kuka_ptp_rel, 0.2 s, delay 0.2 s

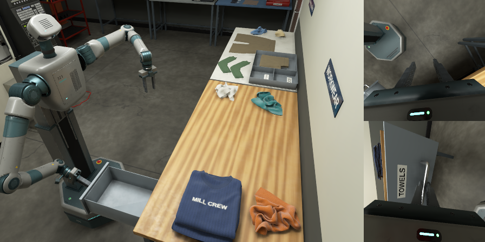R joints 7 50 -97 110 -61 -78 29, 316 -275 681, 87 0 -48, -48 0 -87, 12. L joints 109 84 -121 131 83 -80 16, 398 449 987, 0 0 -100, 50 87 0, 60. Torso joints 788. Base. Camera 1146 -935 1941, -26 73 -63, 95 33 -2

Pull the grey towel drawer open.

R: PTP_REL {A1 0.02, A2 -0.01, A3 0.03, A4 -0.02, A5 0.05, A6 0.05, A7 -0.01}
R: GRIP(0.0)
L: PTP_REL {A1 -0.03, A2 -0.08, A3 -0.02, A4 -0.09, A5 0.02, A6 0.04, A7 -0.02}
SET_base({forward -0.3, left 0.0, turn_left -0.03})
